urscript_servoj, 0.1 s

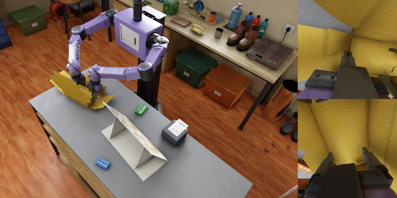R joints 80 17 92 70 -67 -103 -17, 573 -52 863, 0 0 -100, 98 22 0, 92. L joints 92 29 74 94 -77 -86 105, 551 94 870, 22 5 -98, 21 -98 0, 3. Torso joints 739. Base. Camera 1099 1036 2065, -51 -42 -75, -69 73 6
servoj([1.3891, 0.2934, 1.5975, 1.2231, -1.1668, -1.7939, -0.2981]) # right
rq_move(5) # right
servoj([1.6144, 0.5096, 1.2933, 1.6332, -1.3379, -1.5026, 1.8306]) # left
rq_move(247) # left
set_torso([0.739])
set_base([0.000, 0.000, 0.0000])

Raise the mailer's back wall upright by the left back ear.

servoj([1.4644, 0.3728, 1.6446, 1.3036, -1.0567, -1.9133, -0.2400]) # right
rq_move(14) # right
servoj([1.5944, 0.5027, 1.2909, 1.6094, -1.3378, -1.4901, 1.8097]) # left
rq_move(241) # left
set_torso([0.741])
